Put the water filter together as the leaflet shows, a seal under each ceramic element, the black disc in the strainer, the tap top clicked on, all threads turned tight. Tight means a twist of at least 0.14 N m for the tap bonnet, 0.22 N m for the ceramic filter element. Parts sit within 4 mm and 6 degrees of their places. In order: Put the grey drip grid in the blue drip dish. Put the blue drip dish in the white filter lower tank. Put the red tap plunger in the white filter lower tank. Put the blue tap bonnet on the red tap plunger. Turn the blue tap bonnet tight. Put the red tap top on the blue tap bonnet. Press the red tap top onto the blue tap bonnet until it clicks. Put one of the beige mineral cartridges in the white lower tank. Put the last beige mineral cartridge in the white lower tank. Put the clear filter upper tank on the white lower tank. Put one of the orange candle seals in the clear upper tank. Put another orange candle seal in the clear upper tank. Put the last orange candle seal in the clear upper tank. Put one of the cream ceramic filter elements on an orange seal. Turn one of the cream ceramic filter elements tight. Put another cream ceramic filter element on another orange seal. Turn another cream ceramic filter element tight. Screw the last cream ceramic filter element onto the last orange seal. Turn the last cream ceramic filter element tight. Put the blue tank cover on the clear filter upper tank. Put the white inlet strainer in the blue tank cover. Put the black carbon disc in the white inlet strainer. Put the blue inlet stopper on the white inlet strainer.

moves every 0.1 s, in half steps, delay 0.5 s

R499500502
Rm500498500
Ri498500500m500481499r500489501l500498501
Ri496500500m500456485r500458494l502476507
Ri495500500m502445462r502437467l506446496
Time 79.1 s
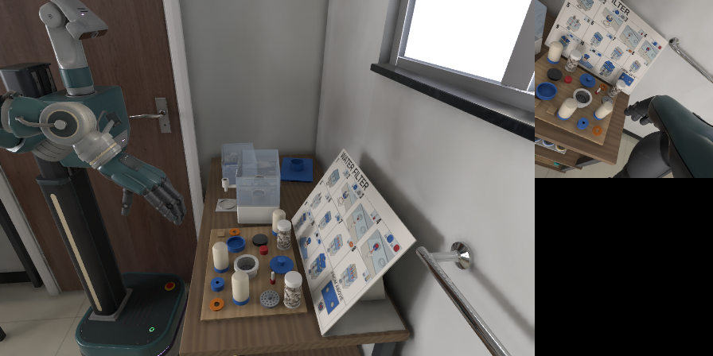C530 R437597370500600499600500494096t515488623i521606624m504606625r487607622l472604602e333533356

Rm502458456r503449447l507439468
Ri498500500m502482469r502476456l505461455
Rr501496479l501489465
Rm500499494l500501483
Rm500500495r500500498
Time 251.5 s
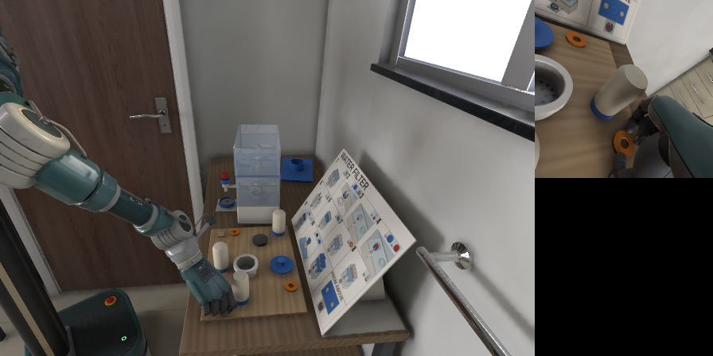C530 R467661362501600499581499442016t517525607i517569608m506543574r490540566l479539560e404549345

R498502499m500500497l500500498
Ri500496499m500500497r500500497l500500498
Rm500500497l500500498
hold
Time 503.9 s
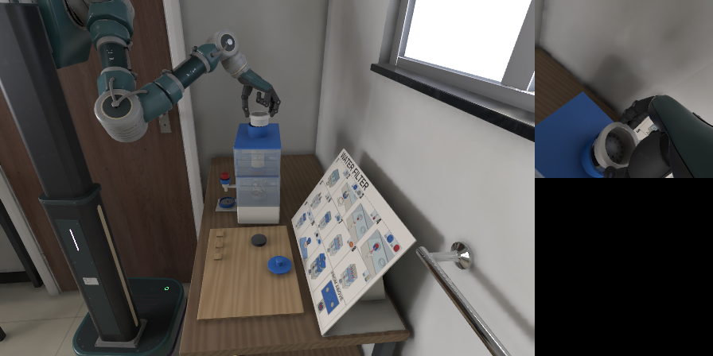C530 R490575473499600502598501522059t515511624i523585625m507586625r490543556l478542551e411559413

R494498505495500496500
R493498504
R493500502498500499500
hold
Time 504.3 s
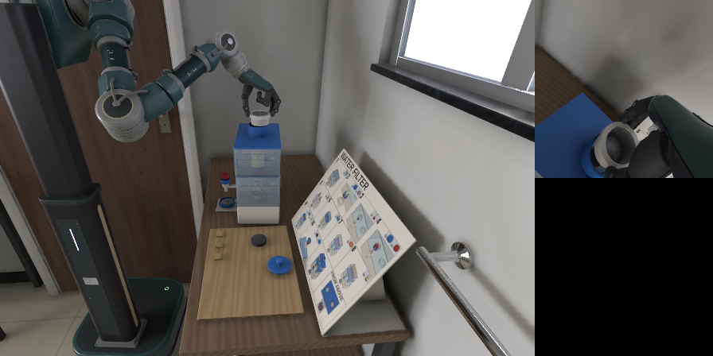C530 R490575473499600501598501522059t515512624i523585625m507586625r490543556l478542551e412559413

hold
hold
hold
hold
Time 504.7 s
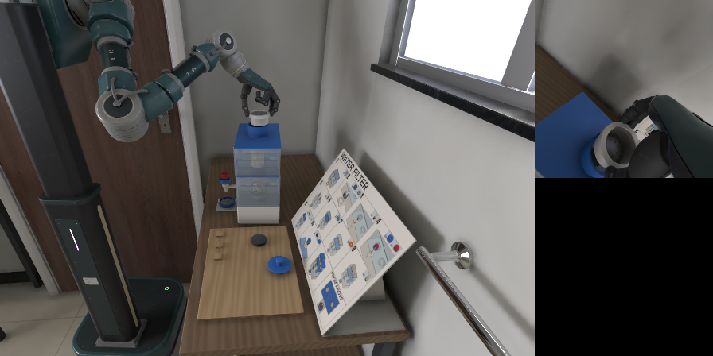C530 R489575473501600499598500521059t515512624i523585625m507586625r490543556l478542551e411559413

hold
hold
R496500501
Rt502518498i499491500
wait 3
R495500503
hold
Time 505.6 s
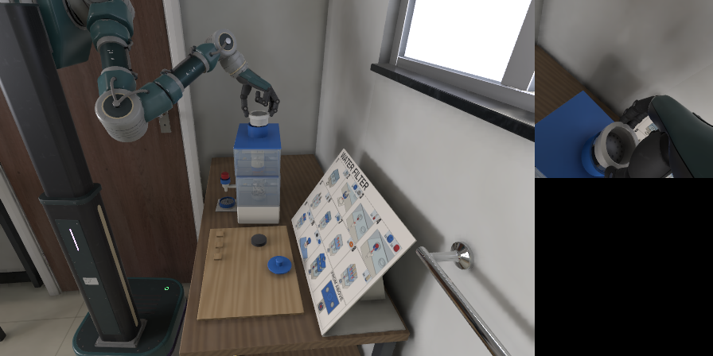C530 R489575473500600499598500522059t515512624i523585625m507586625r490543556l478542551e411559413

R495498503
R496500501
R498506501
R498510501
R497510503
